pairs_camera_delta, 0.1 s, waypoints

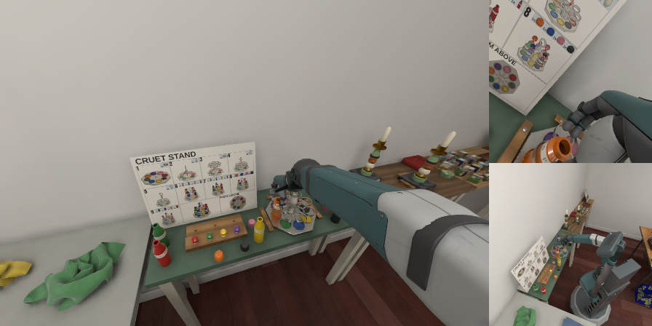R 130 137 623, 0 83 55, -12 -55 83, 43, tips 15 18 125, 24 76 125, 7 76 125. Base. Camera 571, 0 -83 -55

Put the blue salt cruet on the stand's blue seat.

position x=+0 y=-12 z=-8 rotation rx=+0.0 ry=+0.1 rz=+0.0 grip=-1 thumb thumb_x=+0 thumb_y=-1 thumb_z=+0 index index_x=+0 index_y=+0 index_z=+0 middle middle_x=+0 middle_y=+0 middle_z=+0 | base forward=+0 left=+0 turn_left=+0.1
